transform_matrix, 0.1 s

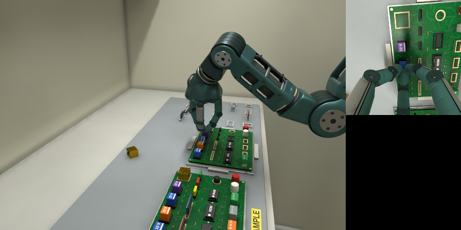R 483 -141 74, -3 -11 -99, -66 75 -6, 0, tips 0 -11 154, 10 6 154, 0 0 149. Base. Camera 560 524 388, 1 -92 -38, -100 -1 0
matrix: -0.752 -0.658 -0.034 0.483 -0.652 0.751 -0.105 -0.141 0.095 -0.057 -0.994 0.074; gripper: 0.000; thumb: 0.000 -0.011 0.154; index: 0.010 0.006 0.154; middle: 0.000 0.000 0.149
base: 0.000 0.000 0.000

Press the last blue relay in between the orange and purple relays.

matrix: -0.728 -0.682 -0.070 0.485 -0.650 0.720 -0.242 -0.135 0.215 -0.131 -0.968 0.074; thumb: 0.000 -0.004 0.151; index: 0.003 0.002 0.150; middle: 0.000 0.001 0.150
